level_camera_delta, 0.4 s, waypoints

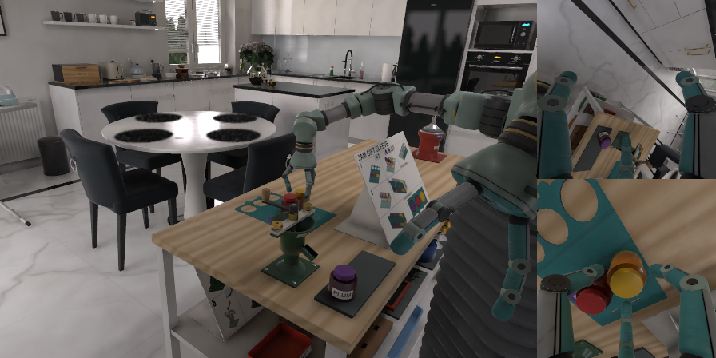R 133 495 1195, 0 100 0, 97 0 -23, 72, tips 0 -44 146, 38 22 146, -38 22 147. L 205 234 361, -53 84 -12, -73 -52 -45, 142, tips 0 82 147, 71 -41 147, -71 -41 147. Base. Camera 566, 1 36 93, 100 -3 0

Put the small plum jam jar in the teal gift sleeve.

R502461486500500503501t500500500i500500500m500500500 B500500500
